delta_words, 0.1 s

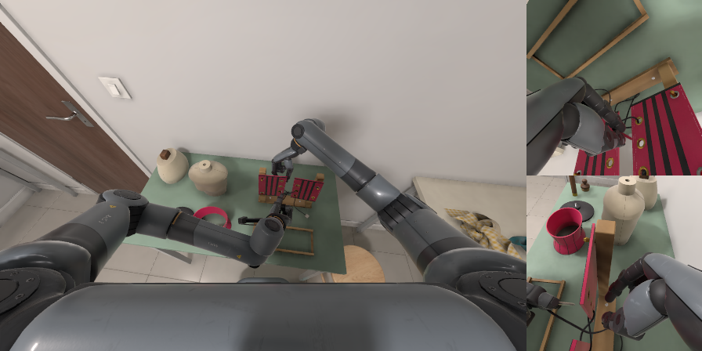R 77 597 394, 7 87 -49, -88 28 38, 4, tips 16 32 123, 25 61 125, 6 44 75, -13 40 67. L 70 601 303, 23 13 97, -30 -94 19, 0, tips 16 -38 124, 24 -52 125, 6 -44 71, -13 -40 63. Head 0 56. Camera 1575, 0 83 56, 100 0 0

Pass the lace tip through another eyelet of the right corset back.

R left 5 down 1 tipnear 1 ccw 2 open 1t500500500i500500500m500500500r500500500 L left 1t502496499i500506499m500500501r500500501
